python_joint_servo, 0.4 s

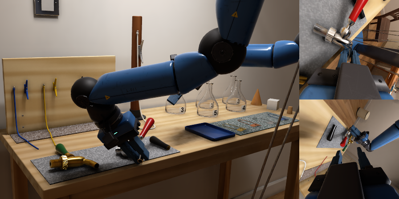R joints -25 12 74 59 -80 145, 421 148 154, -22 83 -52, -69 24 68, 50. L joints 43 6 70 21 -108 -86, 322 337 27, -14 -60 -78, -65 -54 53, 16. Torso joints 770. Camera -335 782 357, 80 -57 -22, -57 -82 3
right.servo_j([-0.430, 0.217, 1.296, 1.030, -1.397, 2.529])
right.gripper.move(0.050)
left.servo_j([0.753, 0.105, 1.226, 0.373, -1.891, -1.507])
left.gripper.move(0.016)
torso.move(0.770)

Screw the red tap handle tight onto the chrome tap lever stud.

right.servo_j([-0.428, 0.218, 1.296, 1.031, -1.400, 2.529])
left.servo_j([0.727, -0.048, 1.439, 0.438, -1.758, -1.227])
left.gripper.move(0.000)
